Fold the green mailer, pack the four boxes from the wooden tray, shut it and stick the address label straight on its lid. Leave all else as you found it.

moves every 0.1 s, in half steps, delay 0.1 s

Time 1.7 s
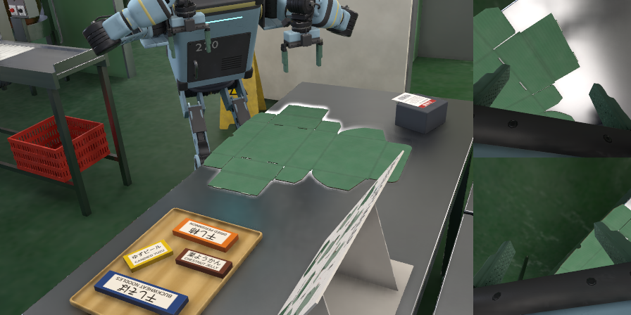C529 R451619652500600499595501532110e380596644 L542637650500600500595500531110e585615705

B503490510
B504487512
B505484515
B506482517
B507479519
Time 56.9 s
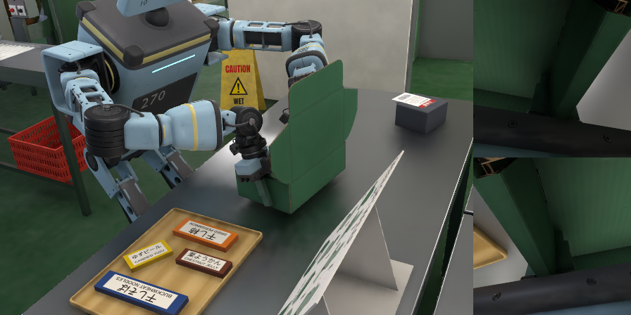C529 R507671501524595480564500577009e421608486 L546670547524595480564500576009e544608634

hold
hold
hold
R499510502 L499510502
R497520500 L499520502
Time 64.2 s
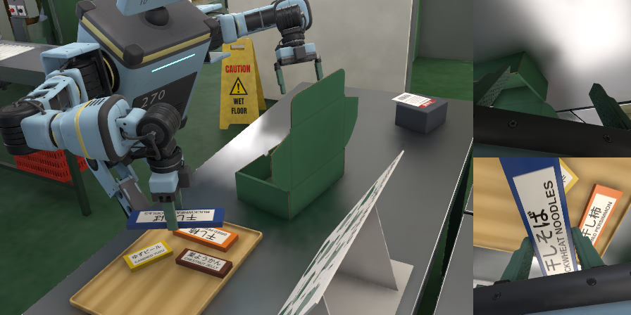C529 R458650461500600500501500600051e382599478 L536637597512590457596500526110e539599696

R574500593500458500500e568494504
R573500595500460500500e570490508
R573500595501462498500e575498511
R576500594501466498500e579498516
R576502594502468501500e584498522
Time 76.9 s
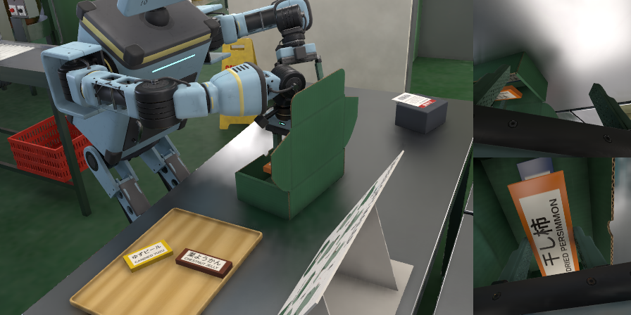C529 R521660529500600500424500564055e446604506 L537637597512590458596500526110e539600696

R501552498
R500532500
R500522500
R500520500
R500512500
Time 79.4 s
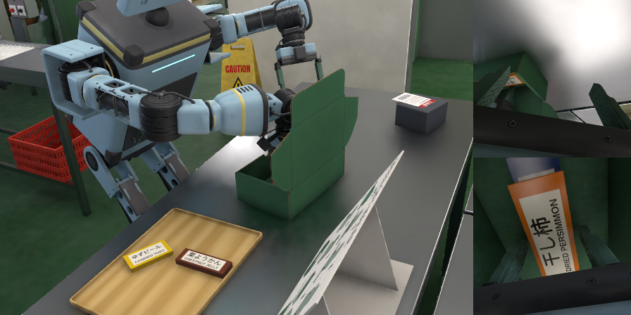C529 R522673528500600500423500564071e447611506 L537637597512590457597500526110e539599696

R494406505
R485394514
R467408509500502500503e480448479
R435432484500508500500e450458453
R407458455499516502503e422478433
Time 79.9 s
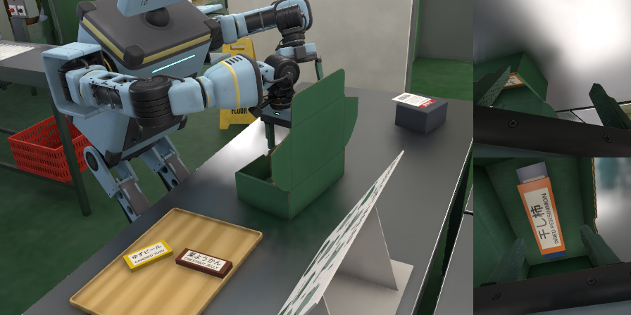C529 R516650530501600500424501565074e444600503 L537637597512590457597500526110e539600696

R400476430502524501500e406488429
R403492415502532501507
R413500405502542501500
R420508398500552503507
R425512394500560503500e409502466
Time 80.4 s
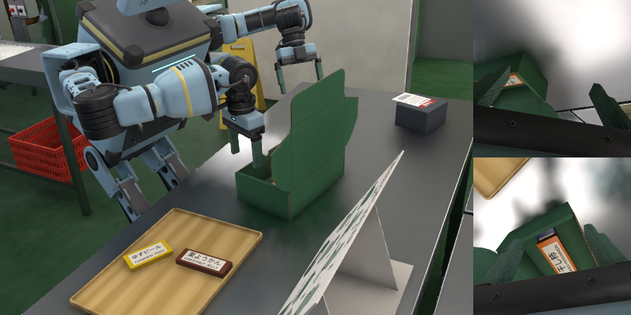C529 R492646509501600500447500585090e419598486 L537637597512590457597500526110e539599696

R428516394499564502504
R432516391500564500500
R432520391500564500500
R432516391500566500500
R432516394499564502500e439504494
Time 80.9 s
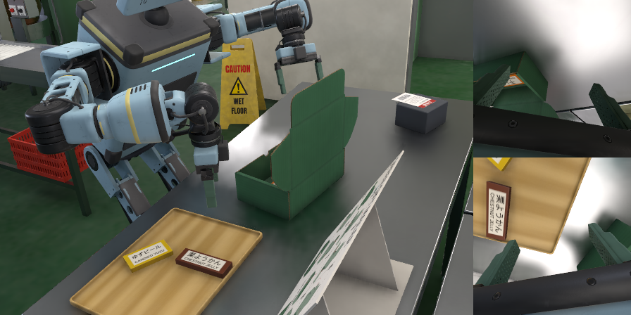C529 R473650479501600500504500600095e396600479 L537637597512590457597500526110e539599696

R432516394499564502500e446502497
R444512409500554500500e460504499 L500500500
R468506451500530500500
hold
R502500501
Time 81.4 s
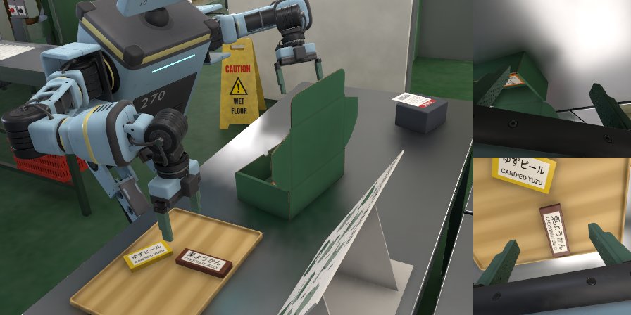C529 R460653458500600500547500588095e384601478 L536636597512590457597500526110e539600696

hold
R507508497500500500462
R522532489
R534552482
R535562481
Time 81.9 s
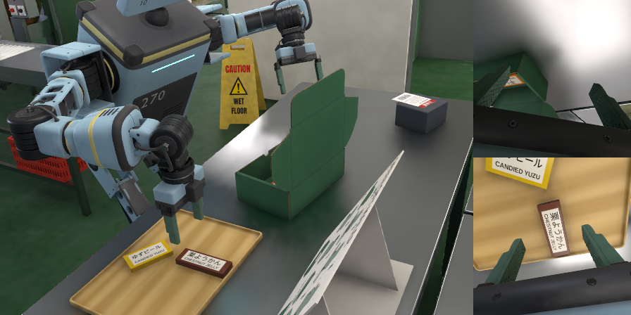C529 R463657457500600500547500588071e387603478 L536637597512590457596500526110e539600696

R529560483
R516558491
R507556497
R501548498e507514500
R500536500
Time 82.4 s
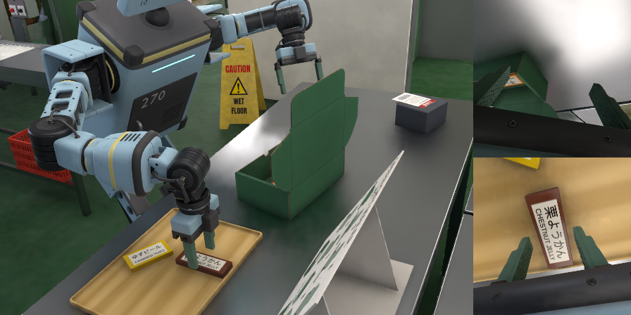C529 R468673454500600500546500589057e394610479 L537637597512590457597500526110e539600696

R500516500
R500504500500498500500
hold
R500500500500500500500
R500500500500500500475
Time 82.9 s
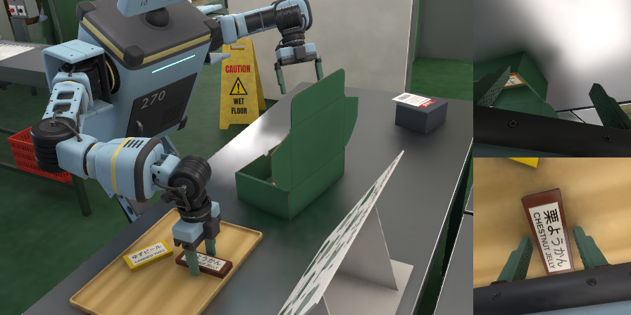C529 R468677454500600500546500589057e395611479 L537637597512590457597500526110e539600696

hold
hold
hold
hold
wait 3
R500458500
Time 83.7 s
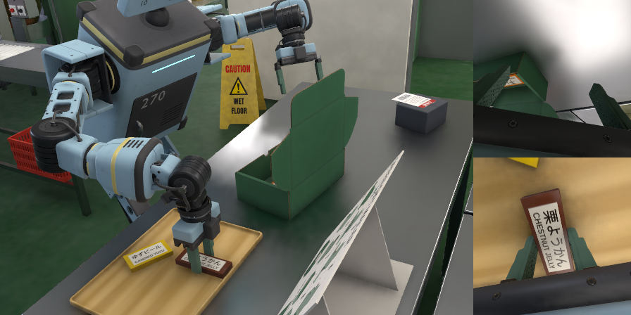C529 R468677454500600500546500589041e395611479 L537637597512590457597500526110e539600696

R500418500
R504398508500496500500
R508406520500490500500e503458500
R521418547500474500500
R535438576500458500500
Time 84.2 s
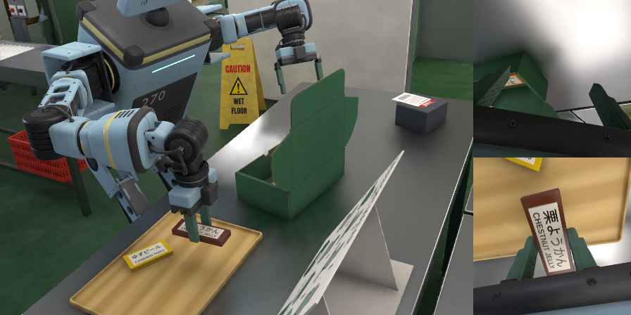C529 R469655457500600500541500591041e394603478 L537636597512590457597500526110e539600696

R546462598500446500500
R550480610500440500500e537490506
R552490614502438501500e549490510
R552492614502436501500e554490513
R553492613500436500500
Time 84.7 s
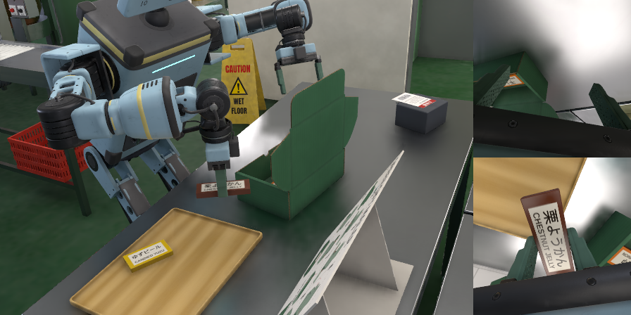C529 R482648485500600500488500599041e402599480 L537637597512590458596500526110e539600696

R555494614500436500500
R559498612500440500500
R564500608501444498500e578494535
R571506601501454498500
R581512593500464500500
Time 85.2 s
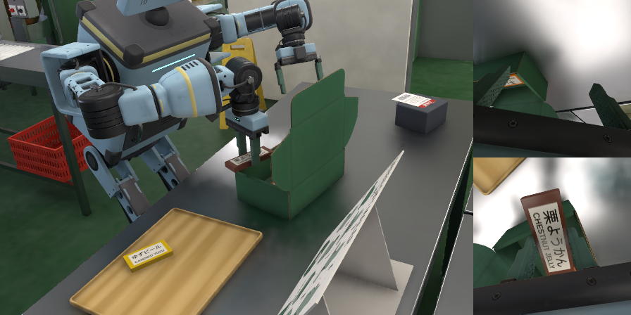C529 R497647515500600500437500578041e422598487 L537636597512590457596500526110e539599696

R591520586500474500500
R589522575501480498500
R554514545501490498500
R519504515
hold
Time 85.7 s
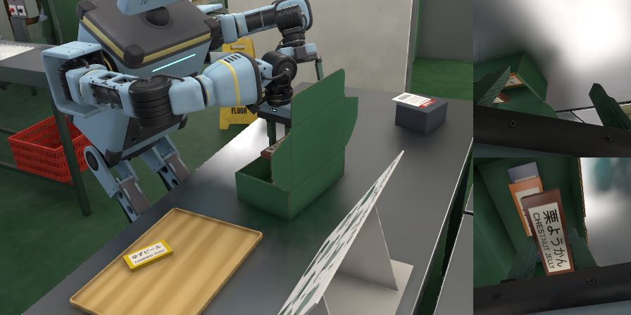C529 R516651534499600500423500564041e444600503 L537637597512590457596500526110e539599696

hold
hold
hold
R519518484e509502509
R535540468
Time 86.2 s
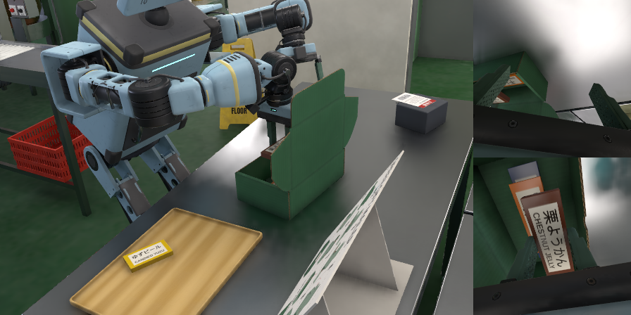C529 R516651533500600500424500565041e444600503 L537637597512590457597500526110e539599696

R528564473
R514576488
R505562496
R501536498
R500522500
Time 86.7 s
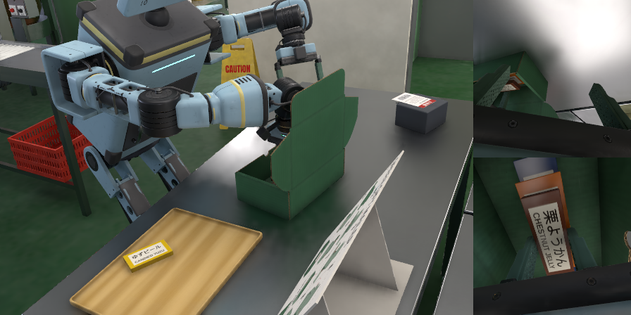C529 R522667528500600500424500565041e447608506 L537637597512590457596500526110e539600696

R499522502
R500514500
hold
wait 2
R500500500
hold
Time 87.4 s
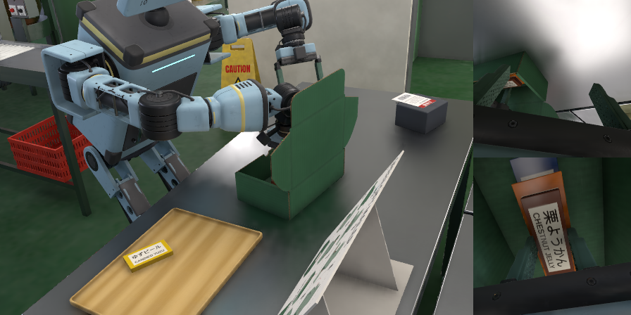C529 R522670529500600500424500565041e447610506 L536637597512590457597500526110e539600696

hold
hold
R501500498500500500516
hold
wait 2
R499484502
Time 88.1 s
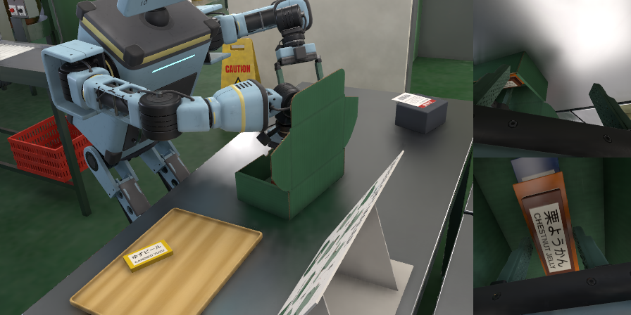C529 R522670528500600500424500565057e447610506 L537637597512590457597500526110e539600696

R498442503
R489408505
R468402514
R443424504500502500508e459456461
R419462466500504500500
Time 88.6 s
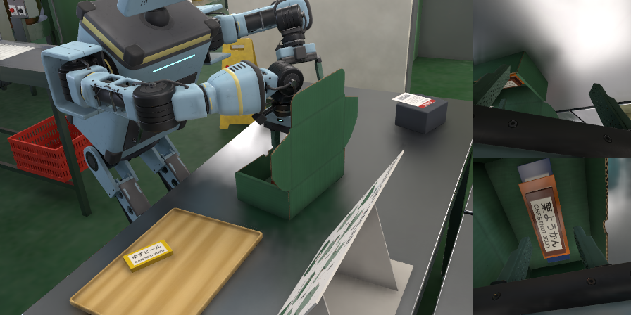C529 R518654530500600500424500565057e445603504 L537637597512590457597500526110e539600696

R403492430500506500508
R396508415502508501500
R396508415500508503507e390502438
R396508418500508503500
R397506416502508501505
